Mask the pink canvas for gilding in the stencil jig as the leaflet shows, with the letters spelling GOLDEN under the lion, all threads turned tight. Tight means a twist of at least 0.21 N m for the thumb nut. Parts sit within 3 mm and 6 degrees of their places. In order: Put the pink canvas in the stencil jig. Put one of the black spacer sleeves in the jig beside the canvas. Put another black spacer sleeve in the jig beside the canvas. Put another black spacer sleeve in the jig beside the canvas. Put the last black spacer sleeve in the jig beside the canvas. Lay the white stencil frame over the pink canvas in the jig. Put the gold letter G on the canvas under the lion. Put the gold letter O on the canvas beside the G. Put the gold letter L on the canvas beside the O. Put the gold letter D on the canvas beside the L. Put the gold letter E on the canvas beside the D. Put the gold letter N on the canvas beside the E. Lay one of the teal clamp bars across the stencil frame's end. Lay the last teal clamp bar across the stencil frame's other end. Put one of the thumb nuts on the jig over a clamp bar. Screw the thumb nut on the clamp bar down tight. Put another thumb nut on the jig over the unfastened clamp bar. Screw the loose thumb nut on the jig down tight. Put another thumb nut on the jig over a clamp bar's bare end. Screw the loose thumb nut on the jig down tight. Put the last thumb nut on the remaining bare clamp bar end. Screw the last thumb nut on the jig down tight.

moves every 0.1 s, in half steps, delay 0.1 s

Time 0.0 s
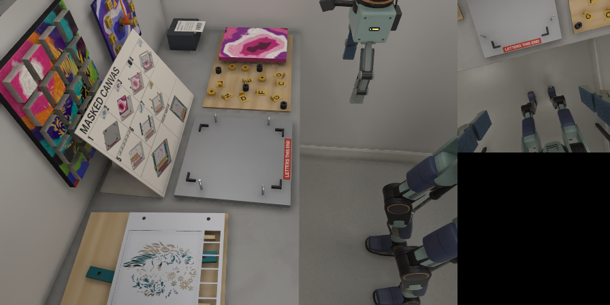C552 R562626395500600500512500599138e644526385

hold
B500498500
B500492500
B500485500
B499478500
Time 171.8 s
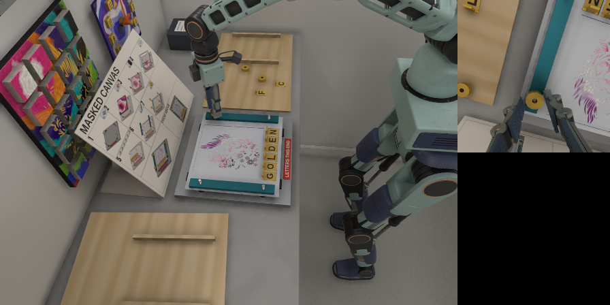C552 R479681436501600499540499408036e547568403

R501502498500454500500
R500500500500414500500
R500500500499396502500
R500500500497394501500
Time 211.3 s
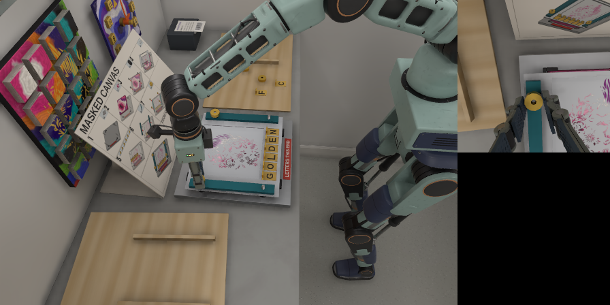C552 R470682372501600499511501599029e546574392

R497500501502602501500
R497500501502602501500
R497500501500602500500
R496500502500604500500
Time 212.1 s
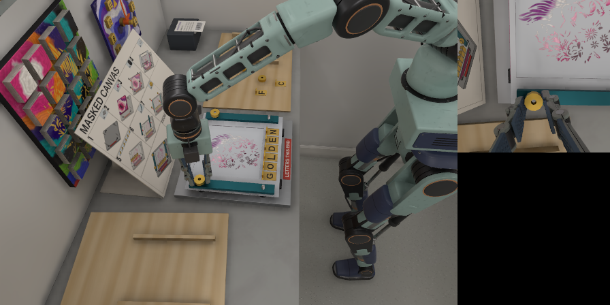C552 R470682372501600499600499495029e549576383

R499500502500600500500
R499500502501596498510
R499500502503560499507
R499500502502520501500
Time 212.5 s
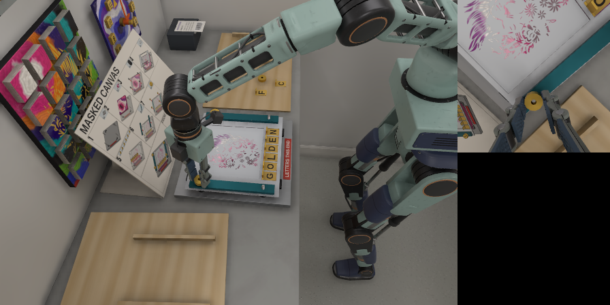C552 R470682372501600500573499431032e550577379

hold
R500500500500492500500
R500500500500454500500
R500500500500414500500
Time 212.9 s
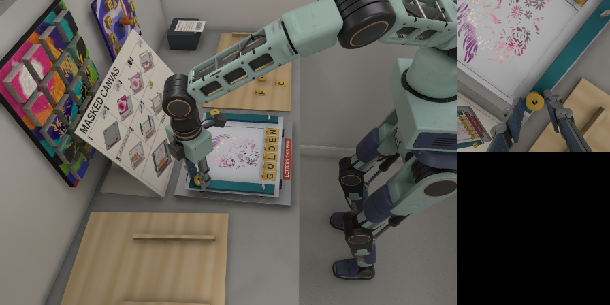C552 R470682372500600500575500433036e550577379

R500500500498394499500
R500500500498390499500
R500500500500390500500
R500500500500390500500
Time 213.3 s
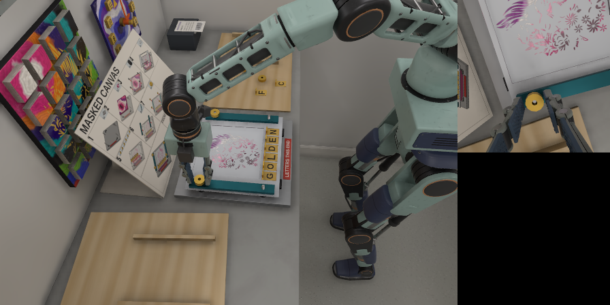C552 R470682372501600500600499506036e548575385

R500500500500392500500
R500498500500392500500
R501498498500390500500
R500500500498390499500
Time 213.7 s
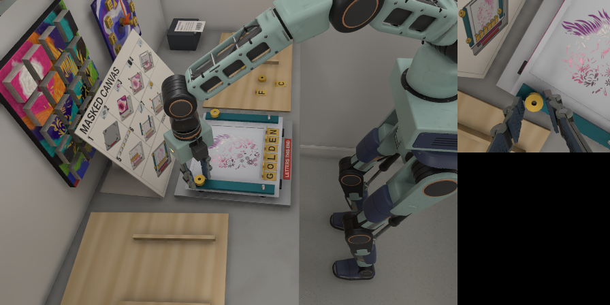C552 R470682372500600500564499577036e547574390

R499502502498390499500
R500502500500392500500
R501500498500392500500
R500500500500392500500
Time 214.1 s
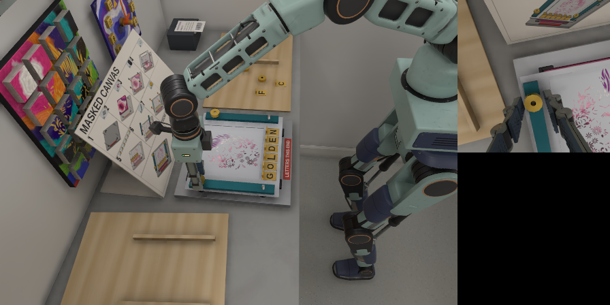C552 R470682372500600500487500599036e545574395

R499500502498390499500
R500500500498390499500
R500500500500390500500
R500500500500392500500
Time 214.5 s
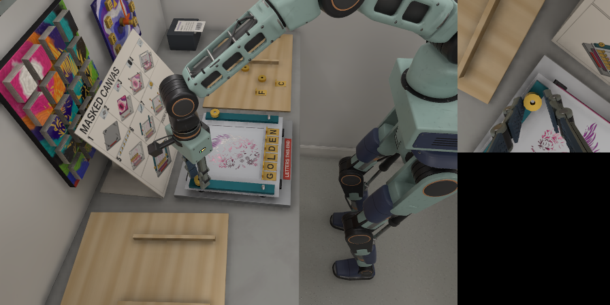C552 R469682372501600500419501558036e544575401

R501500498500390500500
R500500500497390501500
R500500500498392499500
R500500500500390500500
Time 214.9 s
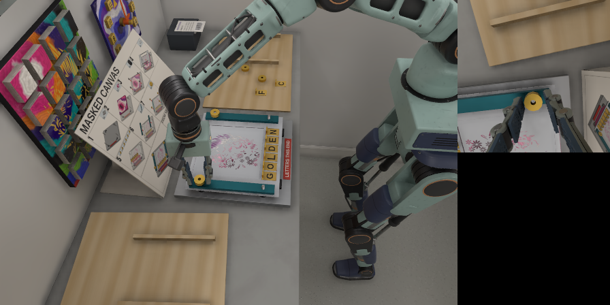C552 R470682372501600499402500480036e542576406

R500502500500388500500
R500500500500392500500
R500500500500392500500
R500500500500390500500
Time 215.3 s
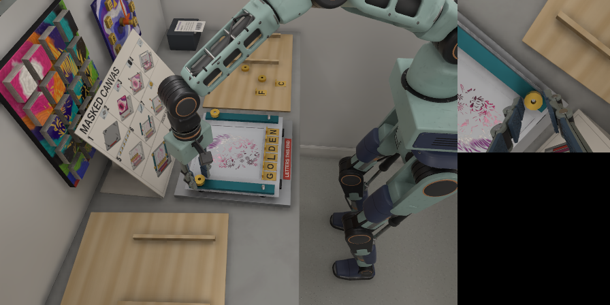C552 R469682372501600500448500415036e541579410

R500502500498390499500
R500500500498398499484
R501500498499436502500
R501502498499478502500
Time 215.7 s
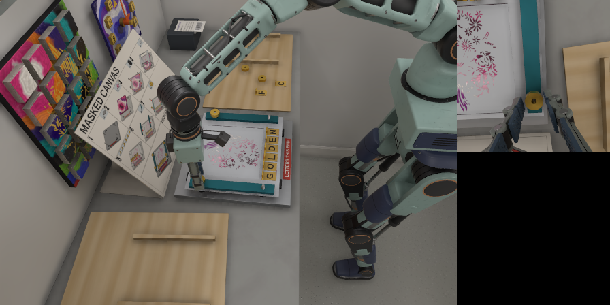C552 R470682372501600500521500402030e540580414

hold
hold
R501502498501544498500
R501502498501588498500
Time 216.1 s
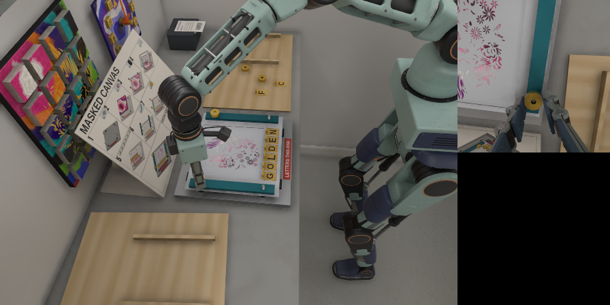C552 R470682372500600500522500402028e540580413

R501502498500606500500
R501502498500606500500
R501502498500606500500
R501502498500606500500
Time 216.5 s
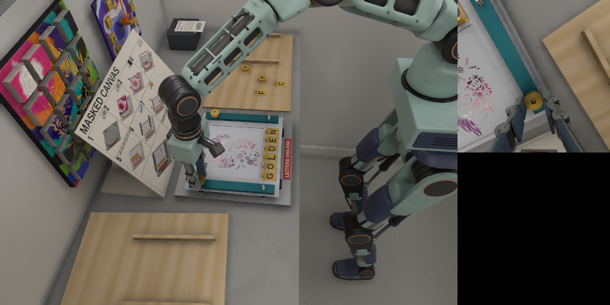C552 R470682372500600499447500415028e541578409

R499502497501606498500
R499502497501606498500
R498500499502608501500
R498500499502608501500
